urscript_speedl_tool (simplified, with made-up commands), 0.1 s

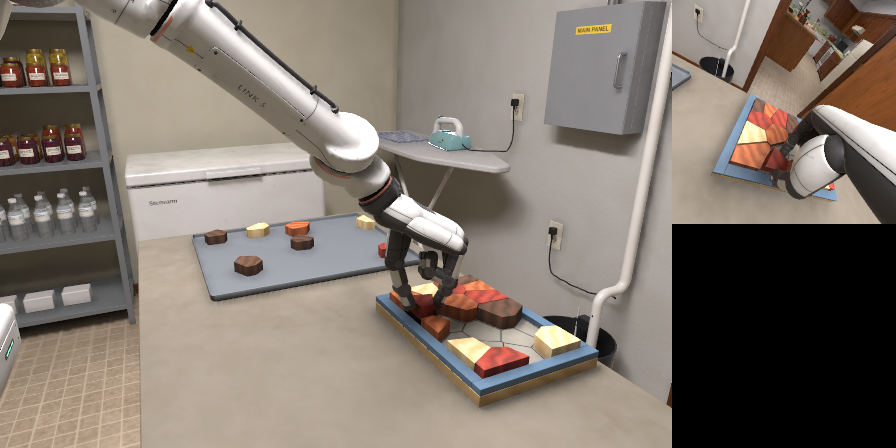R 139 373 721, 1 100 1, 99 -1 16, 15, tips 22 42 177, 21 92 178, 10 64 91, -14 60 81, -31 59 73. Base. Camera 1283, -1 32 95, 100 2 0

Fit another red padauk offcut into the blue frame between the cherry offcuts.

speedl(in_tool([-0.003, 0.001, 0.037, 0.00, 0.00, 0.00]), a=5)
rq_move(255)
set_thumb([0.000, 0.000, 0.000])
set_index([0.000, 0.000, 0.000])
set_middle([0.000, 0.000, 0.000])
set_ring([0.000, 0.000, 0.000])
set_little([0.000, 0.000, 0.000])
set_base([0.000, 0.000, 0.00])
